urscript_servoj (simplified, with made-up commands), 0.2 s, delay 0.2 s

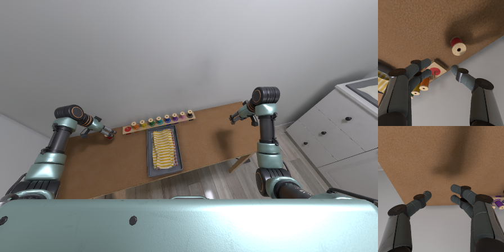R joints 20 11 104 17 -109 -101, 543 -272 170, 24 8 -97, -29 96 1, 37, tips 0 -28 145, 12 27 147, -12 27 146. L joints 13 42 81 51 -84 -129, 517 472 90, 22 -15 -96, 55 84 0, 38, tips 0 28 146, 12 -27 147, -12 -27 146. Torso joints 763. Base. Head 0 56. Camera 124 1 732, 56 0 -83, 0 -100 0
right: servoj([0.3483, 0.1976, 1.8149, 0.2938, -1.9081, -1.7711])
right: rq_move(180)
right: set_thumb([0.000, -0.028, 0.145])
right: set_index([0.012, 0.027, 0.147])
right: set_middle([-0.012, 0.027, 0.146])
left: servoj([0.2203, 0.7353, 1.4170, 0.8872, -1.4674, -2.2553])
left: rq_move(179)
left: set_thumb([0.000, 0.028, 0.146])
left: set_index([0.012, -0.027, 0.147])
left: set_middle([-0.012, -0.027, 0.146])
set_torso([0.763])
set_base([0.000, 0.000, 0.0000])
set_head([-0.0013, 0.9786])

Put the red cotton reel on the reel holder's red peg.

left: servoj([0.2728, 0.7397, 1.2504, 0.8918, -1.4117, -2.3705])
set_base([0.000, 0.000, -0.0006])
